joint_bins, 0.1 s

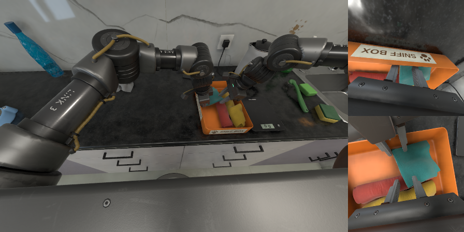R joints 107 51 -114 114 -55 2 62, 527 -278 66, 22 29 -93, 98 -3 22, 34. L joints 96 -17 -103 71 -61 -2 -91, 527 -185 44, 21 -29 -93, 98 3 21, 34. Torso joints 688. Base. Head -3 56. Camera 122 -4 522, 56 -3 -83, -5 -100 0

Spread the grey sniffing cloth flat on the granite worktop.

130 128 124 131 130 127 130 78 128 129 129 132 128 126 130 78 129 128 128 128 128 128
